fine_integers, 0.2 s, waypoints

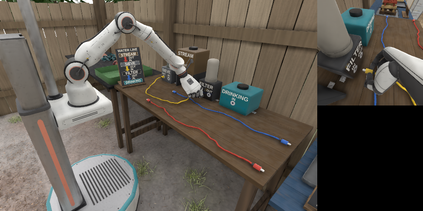R 785 -228 35, 49 20 -85, -6 -96 -26, 3, tips 25 50 153, 25 83 157, 9 65 87, -14 62 79, -31 60 71. Base. Camera -156 -961 579, 55 69 -48, 78 -63 -1
78510,-22804,3478,-28030,1883,-7257,289,2515,4976,15317,2543,8328,15676,913,6462,8746,-1420,6158,7852,-3146,6038,7128,0,0,0

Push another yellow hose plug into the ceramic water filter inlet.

79957,-22588,3454,-28100,1961,-7190,0,2674,6111,14839,2741,7127,15073,915,6459,8757,-1437,6173,7837,-3077,6033,7143,44,-1,-1
